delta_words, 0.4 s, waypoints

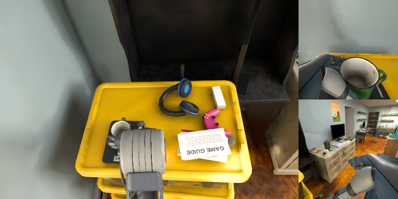R 223 559 -252, -7 65 76, 99 -3 11, 81, tips 13 -10 103, 18 89 104, 3 90 105, -11 90 102. L -223 863 471, -18 61 77, 97 0 23, 81, tips 13 18 99, 17 -97 100, 3 -98 101, -10 -98 98. Camera 1963, -9 79 60, 99 12 0

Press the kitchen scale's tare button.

R right 0 tipaway 0 L right 11 up 26 near 38 tipaway 0 close 1t498506496i500493495m501495496r500494495
